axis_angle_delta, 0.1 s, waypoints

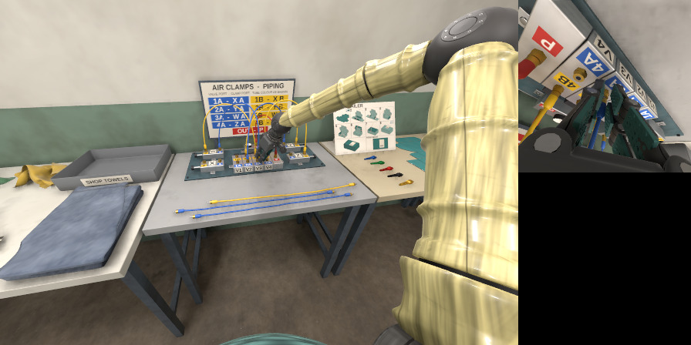R 862 -279 80, 45 23 -86, -45 89 1, 13. Base. Head -18 34. Camera 133 -28 510, 78 -26 -57, -32 -95 0

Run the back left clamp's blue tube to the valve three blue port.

position: 0.3 0.1 -1.7; rotation: -0.87 0.50 -0.01 1.0; gripper: 0.0
base: 0.0 0.0 0.0
head: 0.8 0.2
